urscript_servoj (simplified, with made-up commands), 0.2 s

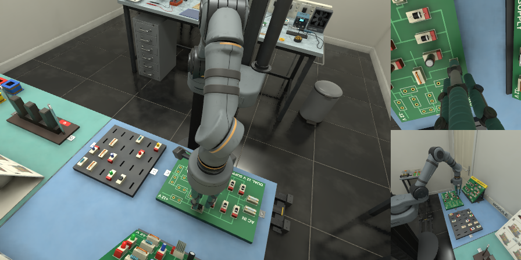R joints 0 -23 34 99 -14 54 -111, 569 154 875, 0 0 -100, 87 50 0, 26. Torso joints 709. Base. Camera 843 193 1466, -65 -20 -73, -39 92 9
servoj([-0.0019, -0.4079, 0.5948, 1.7313, -0.2514, 0.9489, -1.9375])
rq_move(203)
set_torso([0.709])
set_base([0.000, 0.000, 0.0000])

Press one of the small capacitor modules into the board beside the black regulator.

servoj([0.0374, -0.3976, 0.5306, 1.7580, -0.2636, 0.9934, -1.9749])
